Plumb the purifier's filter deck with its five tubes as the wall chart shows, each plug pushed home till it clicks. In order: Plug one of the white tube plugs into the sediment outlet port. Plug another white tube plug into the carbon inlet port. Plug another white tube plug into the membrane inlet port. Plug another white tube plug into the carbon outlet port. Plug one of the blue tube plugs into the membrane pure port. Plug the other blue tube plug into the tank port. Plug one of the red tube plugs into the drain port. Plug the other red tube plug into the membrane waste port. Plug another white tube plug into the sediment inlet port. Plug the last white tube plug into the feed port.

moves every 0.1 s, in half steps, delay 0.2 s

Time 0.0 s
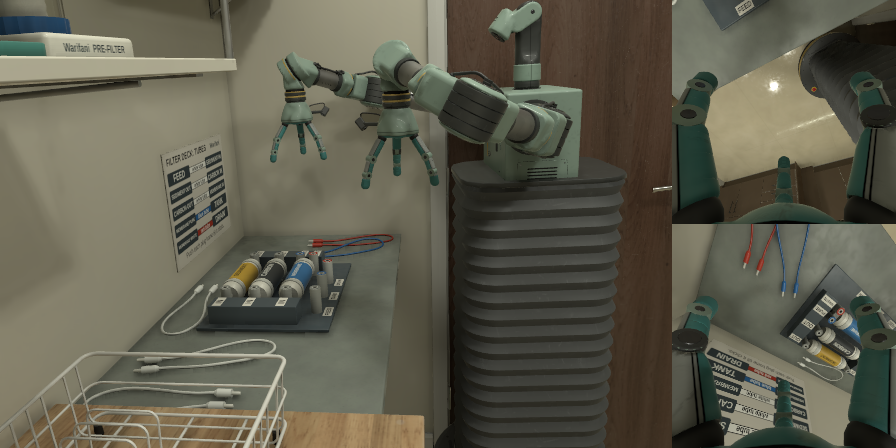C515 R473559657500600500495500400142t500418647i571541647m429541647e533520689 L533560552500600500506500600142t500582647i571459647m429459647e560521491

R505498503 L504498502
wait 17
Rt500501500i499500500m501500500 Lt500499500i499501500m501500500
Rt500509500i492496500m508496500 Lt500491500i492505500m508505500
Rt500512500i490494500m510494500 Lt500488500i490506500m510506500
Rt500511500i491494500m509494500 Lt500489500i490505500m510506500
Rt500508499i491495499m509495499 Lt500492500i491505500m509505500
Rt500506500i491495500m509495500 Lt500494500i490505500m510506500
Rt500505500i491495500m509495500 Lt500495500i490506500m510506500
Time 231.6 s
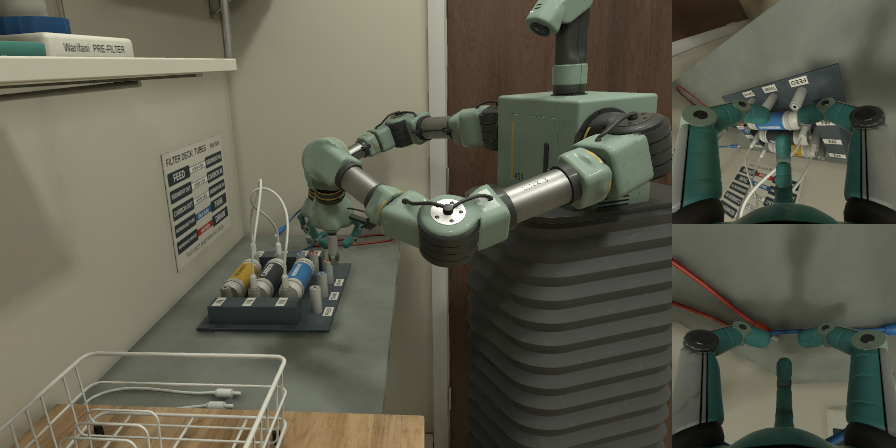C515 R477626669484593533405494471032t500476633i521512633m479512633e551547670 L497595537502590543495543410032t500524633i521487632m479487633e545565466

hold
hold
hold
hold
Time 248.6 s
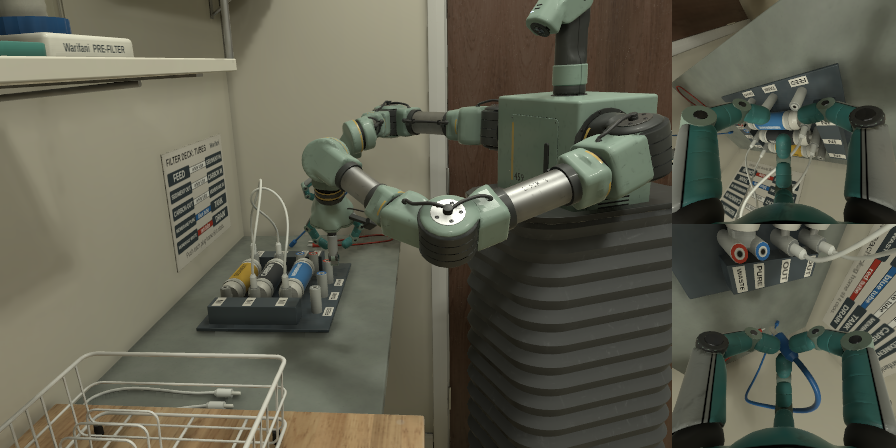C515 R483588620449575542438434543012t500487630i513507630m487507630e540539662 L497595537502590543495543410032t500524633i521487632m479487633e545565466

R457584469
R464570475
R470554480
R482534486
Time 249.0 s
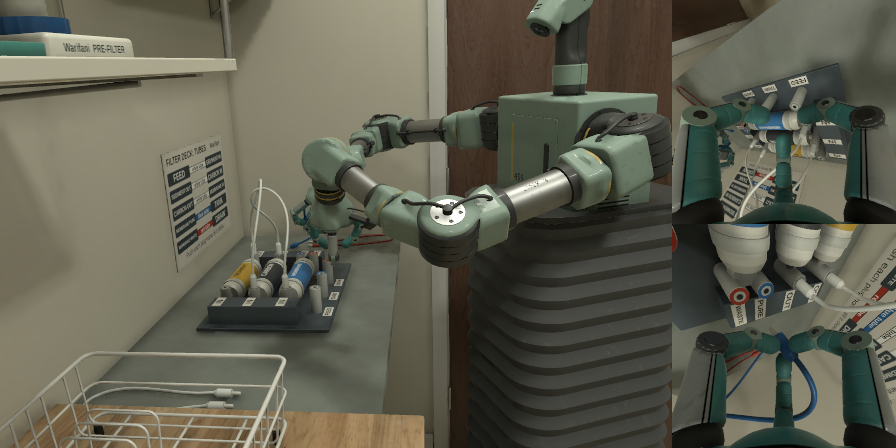C515 R475602615449574543437433540012t500487630i513507630m487507630e533547655 L497595537502590543495543410032t500524633i521487632m479487633e545565466

hold
hold
hold
hold
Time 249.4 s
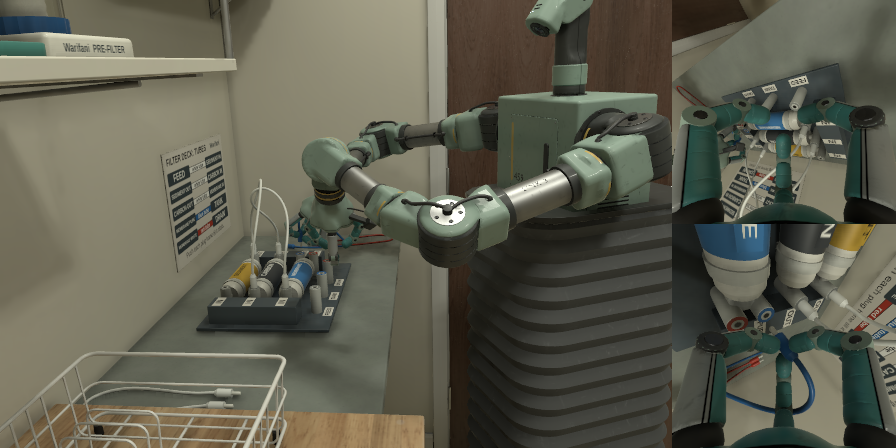C515 R472609613449574543437433540012t500487630i513507630m487507630e531552651 L497595537502590543495543410032t500524633i521487632m479487633e545565466

hold
hold
hold
hold
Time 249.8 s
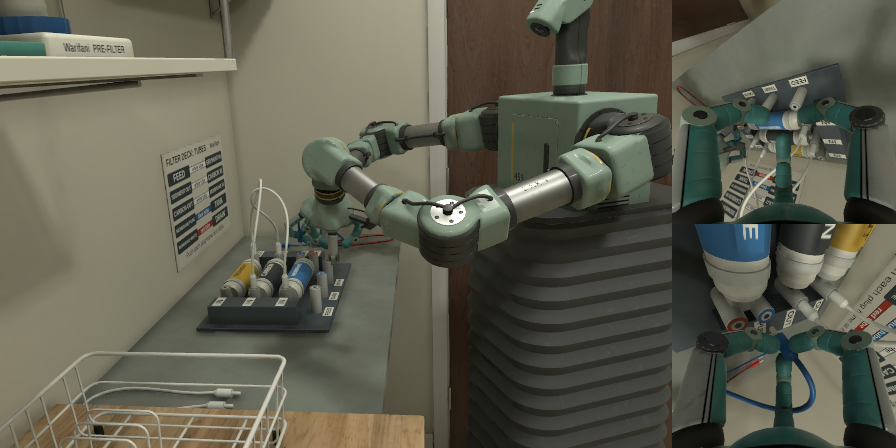C515 R472609613449574543437433540012t500487630i513507630m487507630e531552651 L497595537502590543495543410032t500524633i521487632m479487633e545565466

hold
Rm515496489
hold
hold
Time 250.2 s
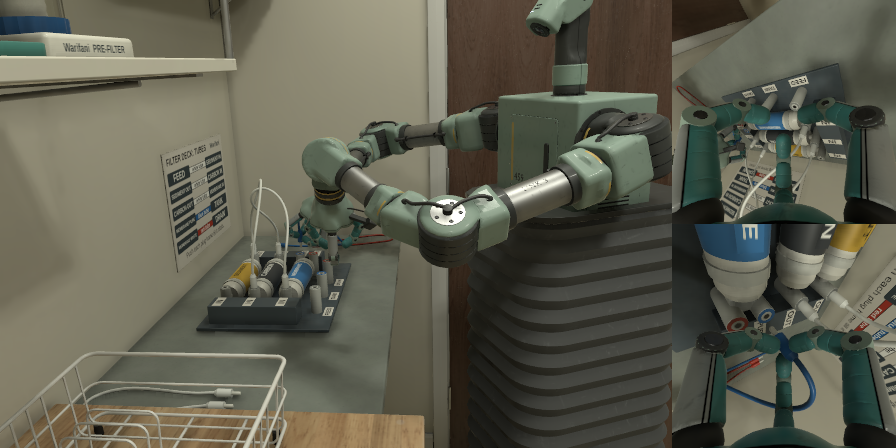C515 R472609613449574543437433540012t500487630i513507630m487507630e531552651 L497595537502590543495543410032t500524633i521487632m479487633e545565466

Rt500502500
hold
hold
hold
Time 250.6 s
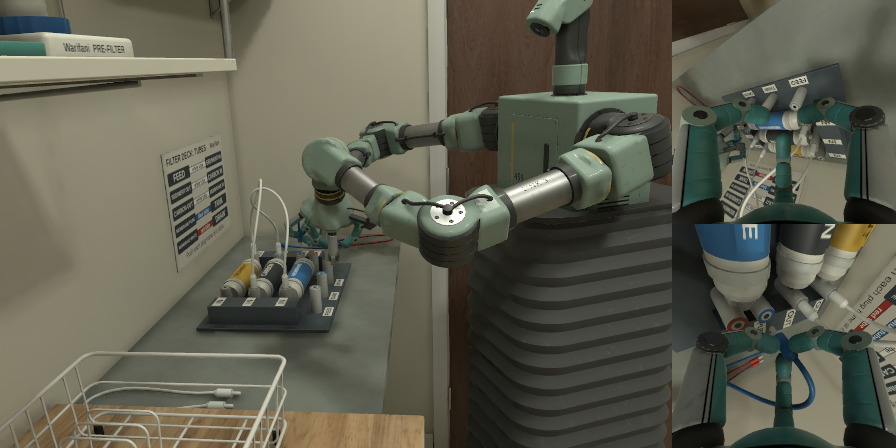C515 R472609613449574543437433540012t500487630i513507630m487507630e531552651 L497595537502590543495543410032t500524633i521487632m479487633e545565466

Rm514497489
R501498498t500502499
R499506497494504499500
R496516498489510499500
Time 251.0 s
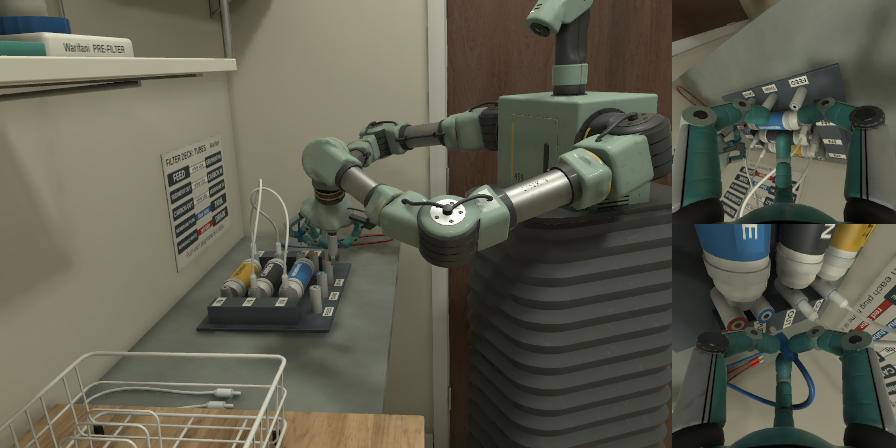C515 R472609613449574543437433540012t500487630i513507630m487507630e531552651 L497595537502590543495543410032t500524633i521487632m479487633e545565466

R498518499
R498516499493506501500
R501512498
R504510497
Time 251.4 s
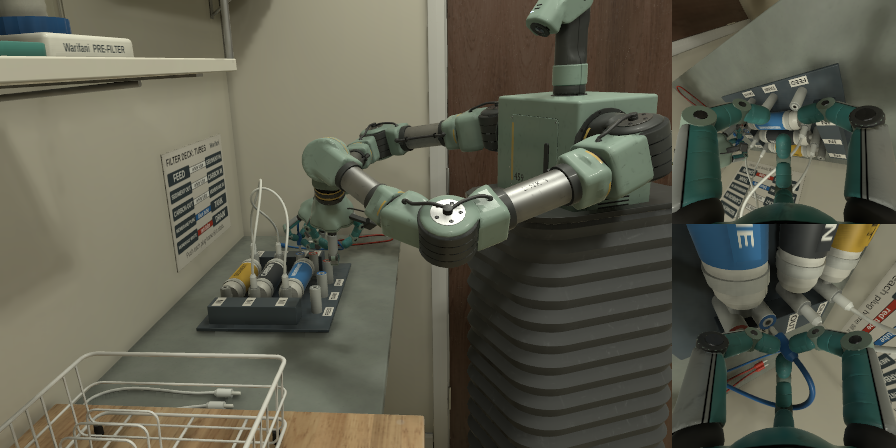C515 R471612613451576541439436546012t500487630i513507630m487507630e531553651 L497595537502590543495543410032t500524633i521487632m479487633e545565466

R505506498
R504504497
hold
hold
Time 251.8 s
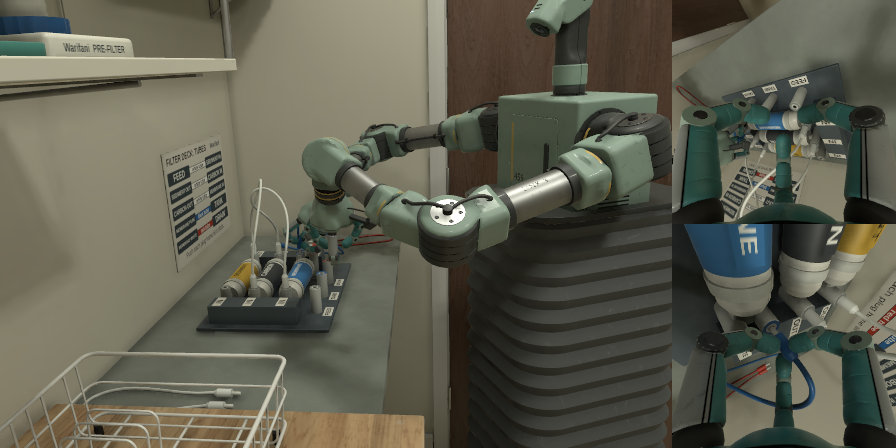C515 R471613613451577541439436546012t500487630i513507630m487507630e531554651 L497595537502590543495543410032t500524633i521487632m479487633e545565466

R503498499
hold
hold
hold
hold
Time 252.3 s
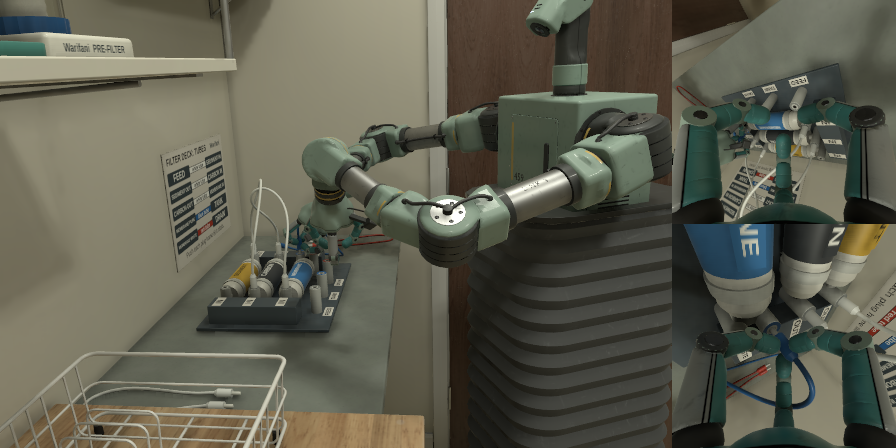C515 R471614613451577541439436546012t500487630i513507630m487507630e531554651 L497595537502590543495543410032t500524633i521487632m479487633e545565466

Rm514496490
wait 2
R503504499
R503510499
R503514499
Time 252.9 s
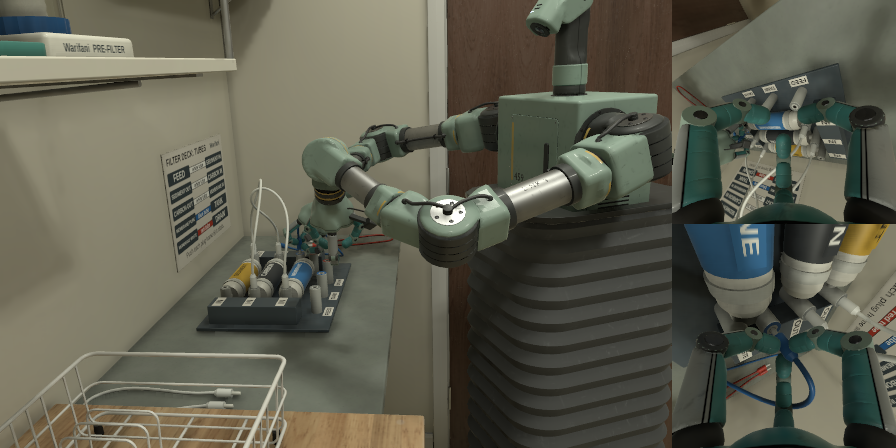C515 R471614613451577541439436546012t500487630i513507630m487507630e531554651 L497595537502590543495543410032t500524633i521487632m479487633e545565466

R504516497
R504510497i486496490
R503504499i489497493m511497493
R503498499t500501500i496499498m504499498
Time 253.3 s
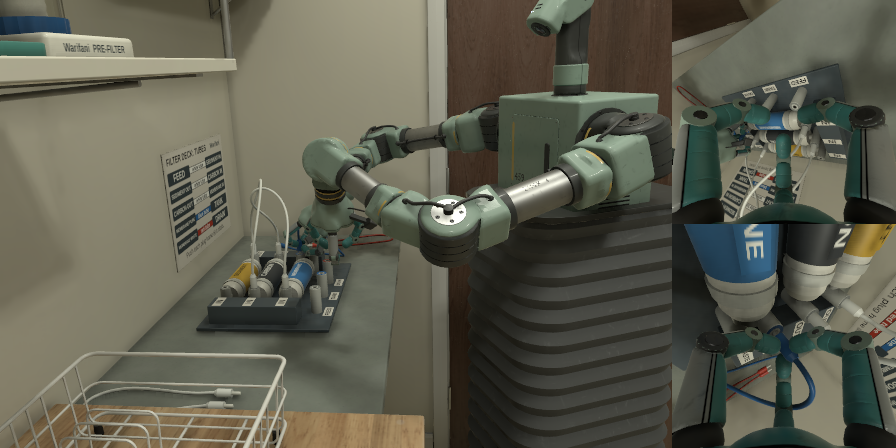C515 R471616613450576541439436546012t500487630i513507630m487507630e531555651 L497594537502590543495543410032t500524633i521487632m479487633e545565466

Rt500499500i501500500m499500500
Rt500497500i502501500m498501500
Rt500496500i503501500m498502500
Ri502501500
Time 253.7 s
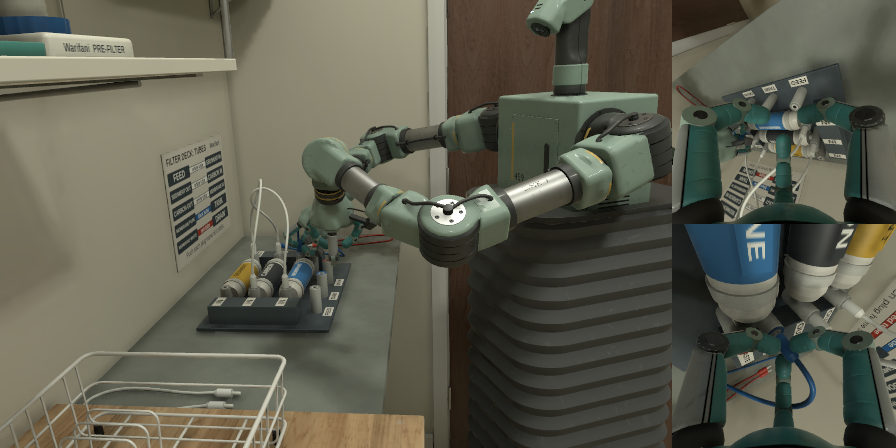C515 R471616613451577541439436546015t500486630i514508630m485507630e531555651 L497595537502590543495543410032t500524633i521487632m479487633e545565466

Ri501501500
Rt500498501
R503496499500500500500i499500500
R502488501492500489500
R499480502484500478500
R496472503477500470500
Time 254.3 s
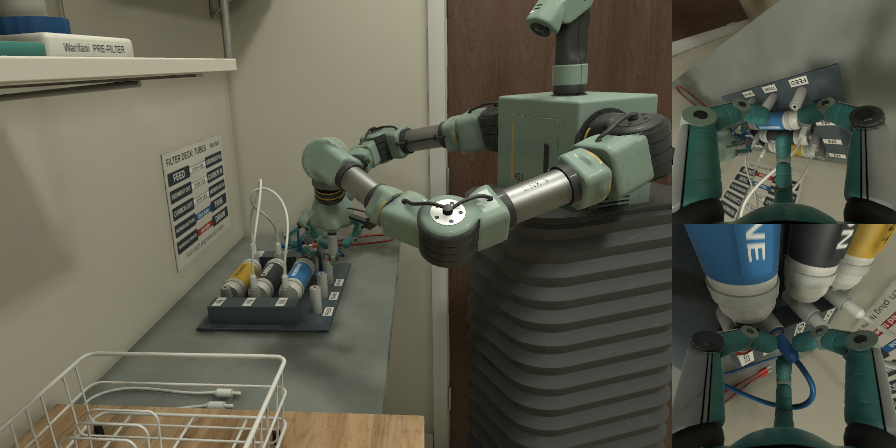C515 R471616613451577541439436547019t500483630i515509630m484509631e531555651 L497595537502590543495543410032t500524633i521487632m479487633e545565466

R495470502473500468500
R496474500480500478500t500498501i502501501m499500501
R498482499487500486500t500498502i502501502m499501502
Rt500498502i502501502m498501502
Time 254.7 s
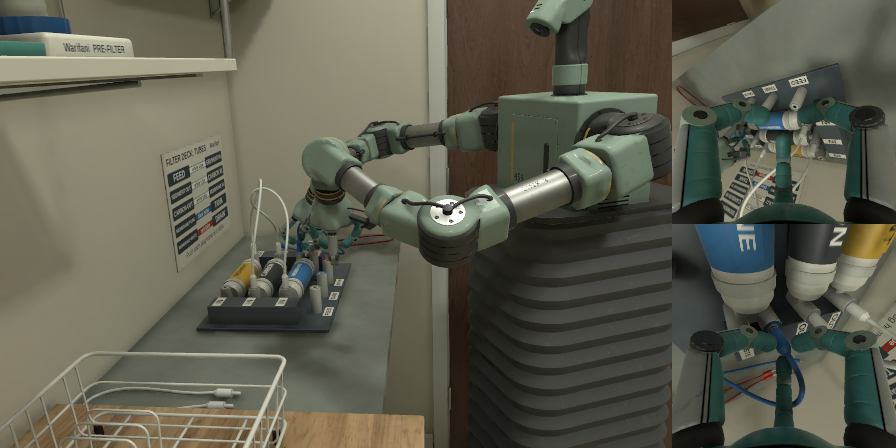C515 R470613614464588530430453554020t500482630i515509630m484509631e532551653 L497595537502590543495543410032t500524633i521487632m479487633e545565466

Rt500503502i498499502m502499502
R504496497500500500500t500505501i495497501m504498501
Rt500505500i496498500
Rt500500499i495497500m505497500
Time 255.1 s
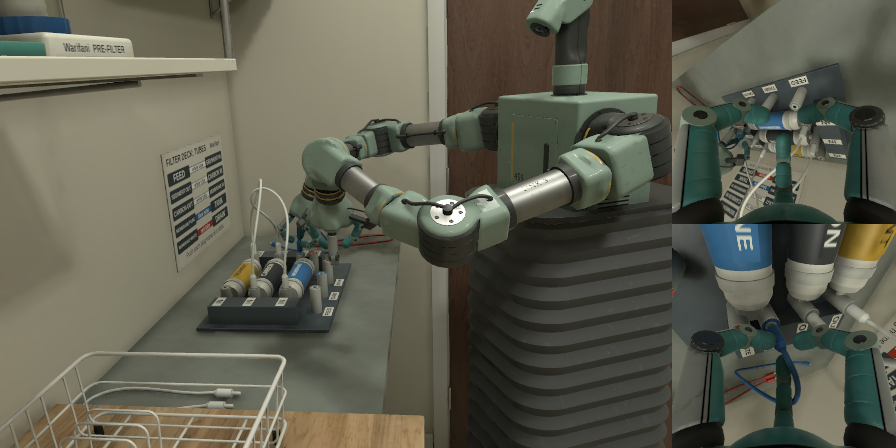C515 R470612614467590528429457555020t500482633i516509633m484509633e532550653 L497595537502590543495543410032t500524633i521487632m479487633e545565466

Ri496497500m505497500
Rt500503498i497498498m504498497
Rt500506498i496498496m505498496
hold
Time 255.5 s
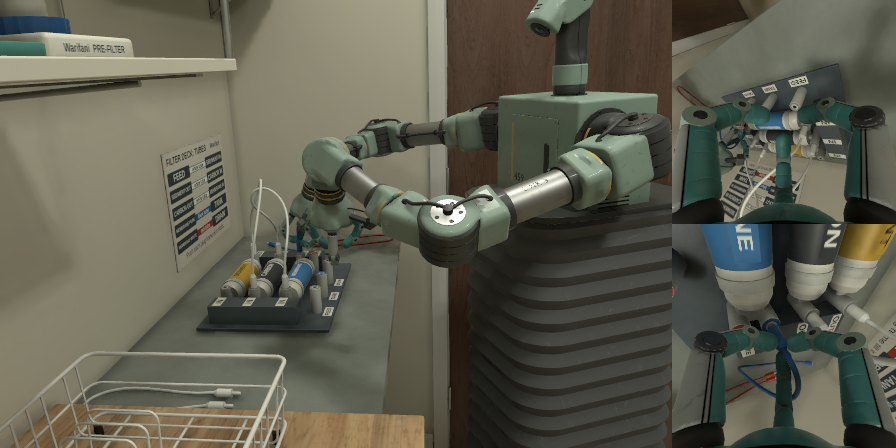C515 R470612614466590528429456555011t500484632i510506633m489506633e532550653 L497595537502590543495543410032t500524633i521487632m479487633e545565466

Ri498499498m503498497
Ri498498498
hold
hold
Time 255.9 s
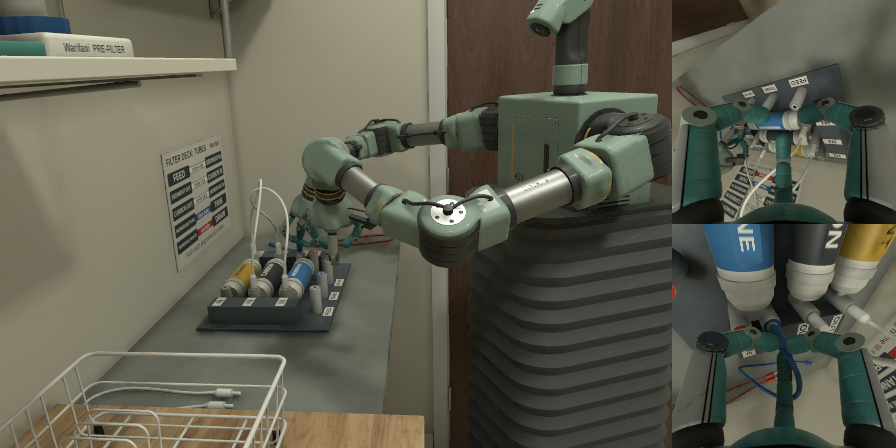C515 R470612613467590528429456555009t500486632i509506631m489507632e532551653 L497594537502590543495543410032t500524633i521487632m479487633e545565466

R502500501m504497497
R502508501500500500500
R503516499
R503522499499500497500
R503524499i497497498
R502524501t500503499i496496497
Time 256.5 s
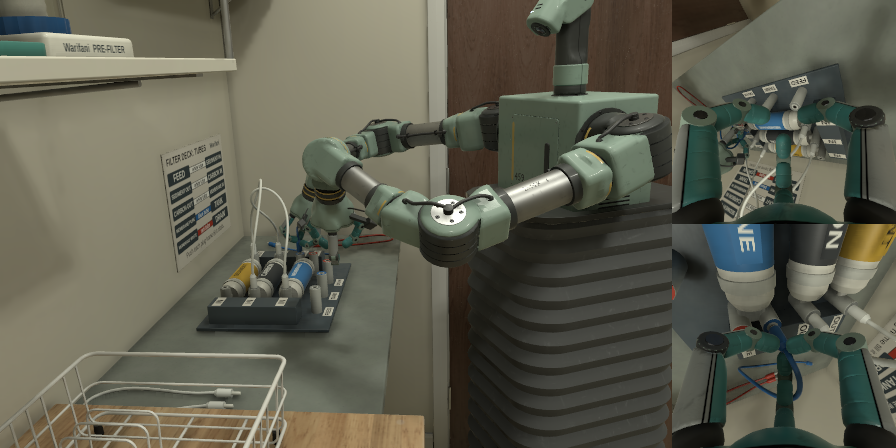C515 R470612613466590528429456555009t500486631i509506631m489508632e532551653 L497594537502590543495543410032t500524633i521487632m479487633e545565466

R502520501i494496497m507494496
R502520501
R504520502t500504499i493495496m508493495
R504520502
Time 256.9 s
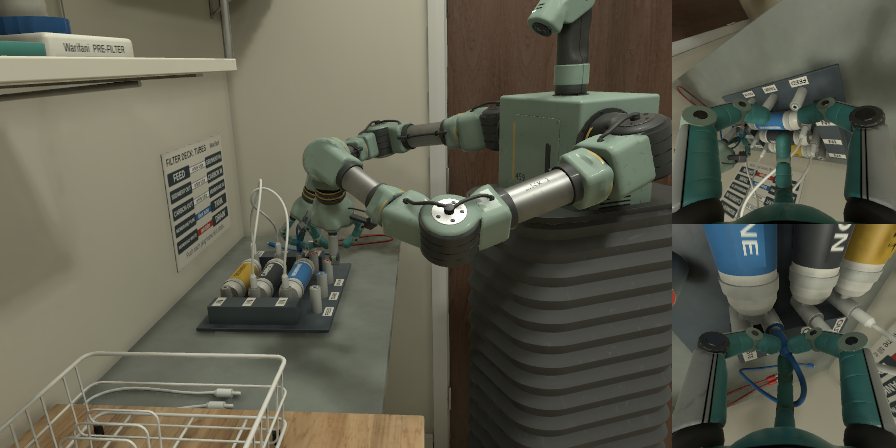C515 R470614613467590527428457555011t500488630i511507631m488509632e532552653 L497594537502590543495543410032t500524633i521487632m479487633e545565466

R504520502500500496500t500506498i491494495m509492494
R504520502
R504520500t500506497i490494493m511492493
R504518502501500498500
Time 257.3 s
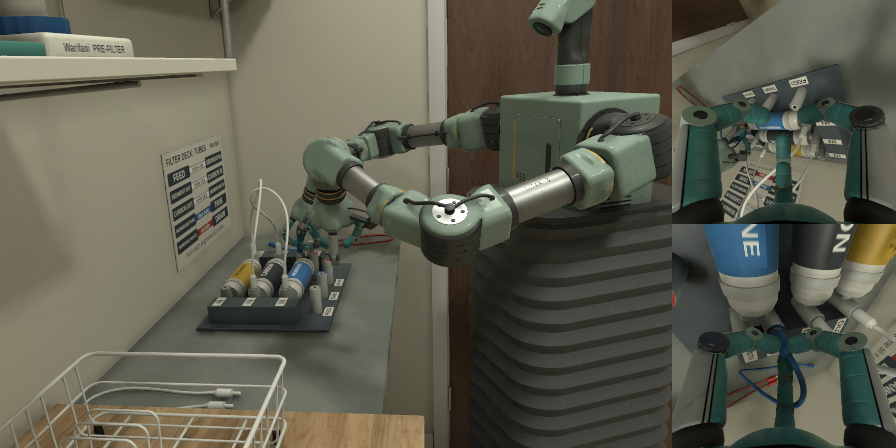C515 R470615613467590527428457555010t500488630i511507631m488509631e532552653 L497594537501590543495543410032t500524633i521487632m479487633e545565466

Rt500507496i489493492m512491492
hold
Rt500508496i487492491m513490491
Rt500509495m514490490
